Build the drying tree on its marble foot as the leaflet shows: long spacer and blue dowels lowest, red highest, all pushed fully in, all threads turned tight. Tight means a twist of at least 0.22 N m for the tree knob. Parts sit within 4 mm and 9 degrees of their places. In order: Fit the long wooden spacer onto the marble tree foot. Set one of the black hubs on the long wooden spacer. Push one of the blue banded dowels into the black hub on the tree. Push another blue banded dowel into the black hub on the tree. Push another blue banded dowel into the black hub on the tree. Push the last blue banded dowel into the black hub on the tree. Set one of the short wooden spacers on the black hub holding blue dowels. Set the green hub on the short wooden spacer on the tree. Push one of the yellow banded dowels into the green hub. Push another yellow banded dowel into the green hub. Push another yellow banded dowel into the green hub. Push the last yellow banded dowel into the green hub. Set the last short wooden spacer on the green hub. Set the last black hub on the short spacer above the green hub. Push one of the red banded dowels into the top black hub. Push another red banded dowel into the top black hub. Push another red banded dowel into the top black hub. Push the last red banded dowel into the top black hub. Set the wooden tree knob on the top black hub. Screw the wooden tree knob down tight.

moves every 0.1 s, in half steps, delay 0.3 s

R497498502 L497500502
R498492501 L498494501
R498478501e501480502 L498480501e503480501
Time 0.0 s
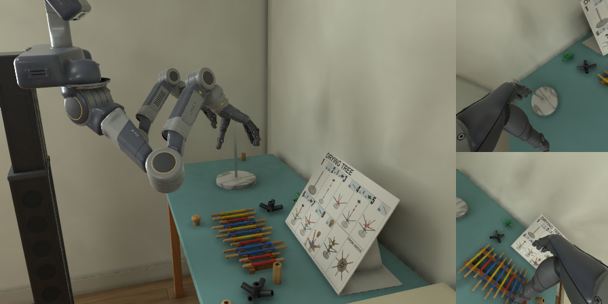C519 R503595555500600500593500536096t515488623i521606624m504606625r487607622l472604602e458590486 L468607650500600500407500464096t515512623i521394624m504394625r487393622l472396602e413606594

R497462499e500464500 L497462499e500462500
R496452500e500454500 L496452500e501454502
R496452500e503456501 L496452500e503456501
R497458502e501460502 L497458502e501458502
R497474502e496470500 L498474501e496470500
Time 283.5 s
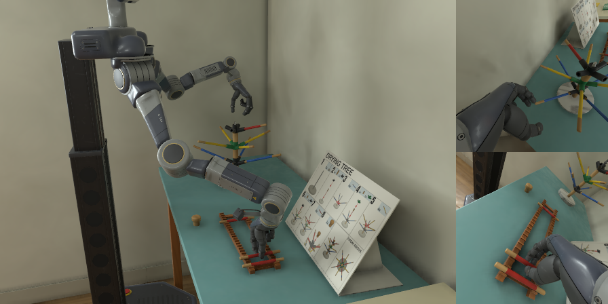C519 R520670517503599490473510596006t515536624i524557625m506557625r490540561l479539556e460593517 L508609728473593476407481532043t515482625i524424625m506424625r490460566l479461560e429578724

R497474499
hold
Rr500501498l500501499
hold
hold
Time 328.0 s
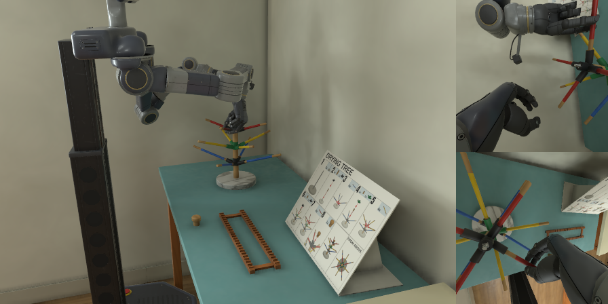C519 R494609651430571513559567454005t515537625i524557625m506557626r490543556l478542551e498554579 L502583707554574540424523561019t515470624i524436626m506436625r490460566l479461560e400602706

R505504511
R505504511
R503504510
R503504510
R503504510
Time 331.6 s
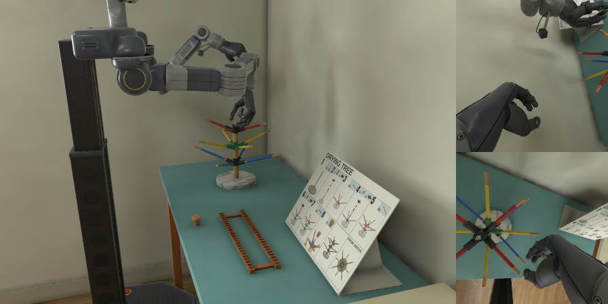C519 R503599642432573500572567481018t515530624i524563625m507564626r490540566l479539560e500547571 L514554728552580528431521569019t515470624i524436626m506436625r490460566l479461560e415572731

R485502453513466494500 L503484505500502500500
R484506454513466494500e495512445 L497496499
R481512458514466496500e492512444
R481516458514466496500
R481516460514466496500
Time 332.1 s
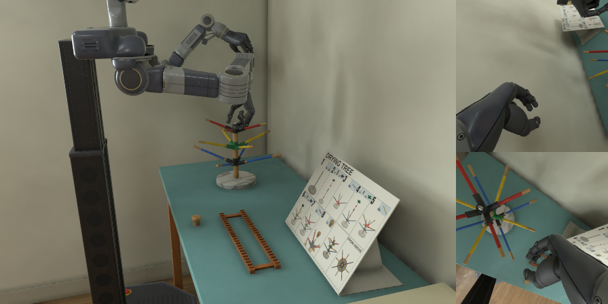C519 R500598629437577489576564514018t515530624i524563625m507564626r490540566l479539560e501550554 L517545733552582525433520571019t515470624i524436626m506436625r490460566l479461560e422561733

R482518462514466496500
R483522464514466496500
R481522465513466494500
R479524466513468494500e478520457
R480524468512468497500
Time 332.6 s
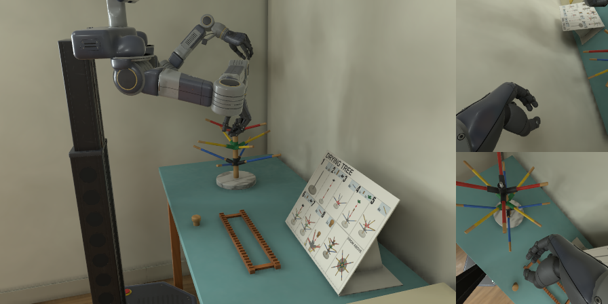C519 R496602619445581480569558543018t515530624i524563625m507564626r490540566l479539560e497555539 L517545733552582526433520571019t515470624i524436626m506436625r490460566l479461560e422561733

R481526469512466497500
R481528469514466496500
R480528470514466496500
R481530472514466496500
R482530474513466494500e469520465
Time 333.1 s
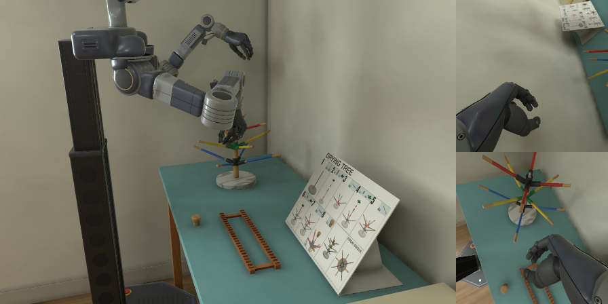C519 R492610610455586474553549569018t515530624i524563625m507564626r490540566l479539560e491562527 L517545733552582526433520571019t515470624i524436626m506436625r490460566l479461560e422561733

R482530474513466494500
R482532474514466496500
R482534474514466496500
R483534475514466496500
R481534476514466496500
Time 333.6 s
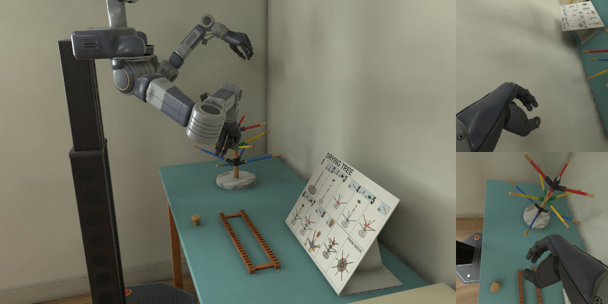C519 R488618603468591473529537588018t515530624i524563625m507564626r490540566l479539560e482569517 L517545733552582526433520571019t515470624i524436626m506436625r490460566l479461560e422561733

R481536476513466494500
R482538478513466494500e470512481
R482538478513466494500
R484540477513466494500
R482540478514466496500
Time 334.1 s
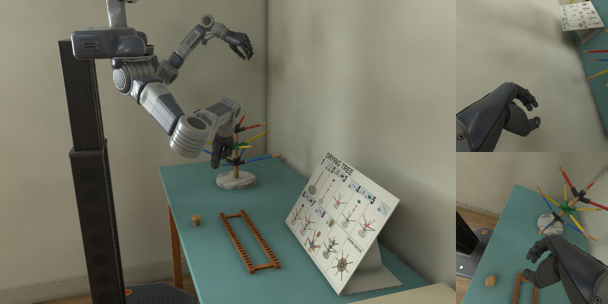C519 R483629596481595477497523597018t515530624i524563625m507564626r490540566l479539560e472575510 L517545733552582526433520571019t515470624i524436626m506436625r490460566l479461560e422561733

R482540478514466496500
R482542478513466494500
R482544478513466494500
R482546478513466494500
R480548479514466496500
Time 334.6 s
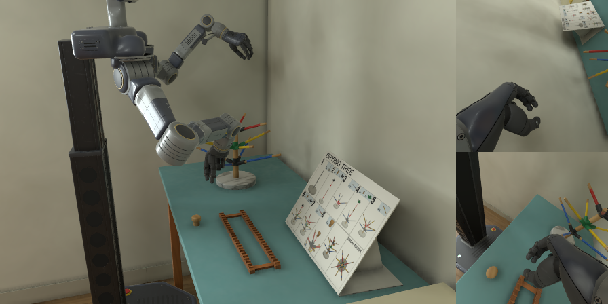C519 R479639591490598484470512594018t515530624i524563625m507564626r490540566l479539560e464579506 L517545733552582526433520571019t515470624i524436626m506436625r490460566l479461560e422561733

R479548477514466496500
R478548476511468495500
R478548476510474497500e489506497
R481536481507482496500
R489516490503492498500
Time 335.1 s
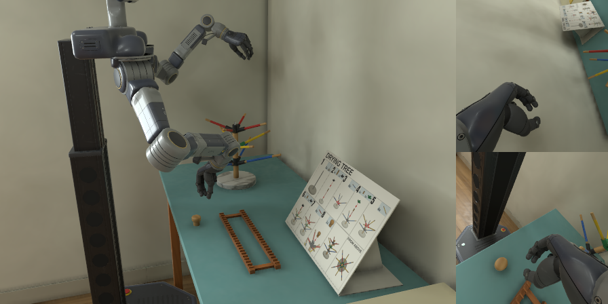C519 R475654586498600496439502579018t515530624i524563625m507564626r490540566l479539560e457583505 L517545733552582526433520571019t515470624i524436626m506436625r490460566l479461560e422561733

hold
hold
hold
hold
hold
hold
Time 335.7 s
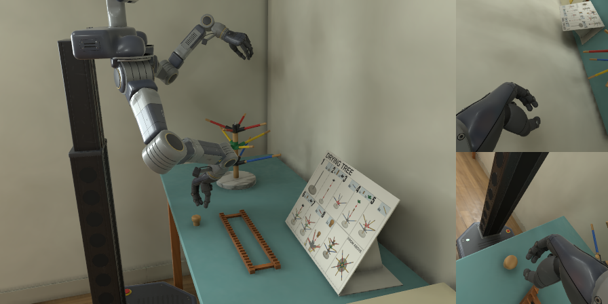C519 R472660583500600500431500572018t515530624i524563625m507564626r490540566l479539560e455584505 L517545733552582526433520571019t515470624i524436626m506436625r490460566l479461560e422561733

hold
R499500498
hold
hold
Rt500496500i500505500m500504499
Rt500487500i500513500m500513499
Rt500487500i500513500m500513500
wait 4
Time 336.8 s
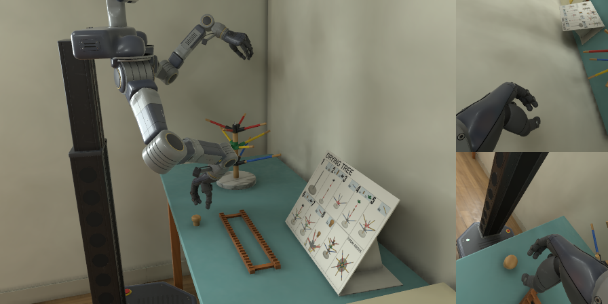C519 R472660583500600500431500572042t515518624i524575625m507576625r490540566l479539560e455584505 L517545733552582526433520571019t515470624i524436626m506436625r490460566l479461560e422561733

hold
R489516490
R480532482
R478536479
R479534480
R482530483
R484524486
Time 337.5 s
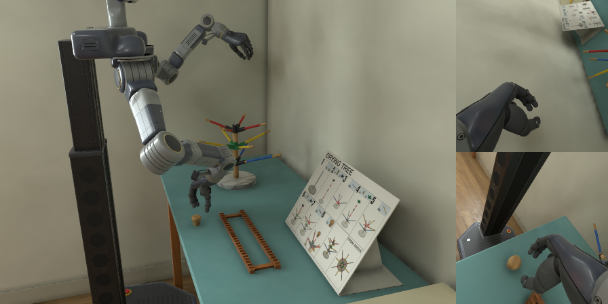C519 R470662582500600500431500572046t515516624i524577625m507577625r490540566l479539560e453585504 L517545733552582526433520571019t515470624i524436626m506436625r490460566l479461560e422561733

R490514492
hold
hold
R499500498
Rt500505500i500496500m500496500
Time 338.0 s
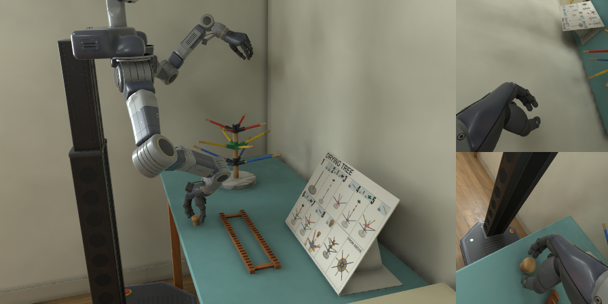C519 R466671577500600500431500572046t515516624i524577625m507577625r490540566l479539560e448587503 L517545733552582526433520571019t515470624i524436626m506436625r490460566l479461560e422561733

Rt500506500i500495500m500495500
Ri500495500m500495500
Rt500504500i500495500m500495500
Rt500503500i500495500m500495500
Rt500503500i500495500m500495500
Rt500503500i500495500m500495500
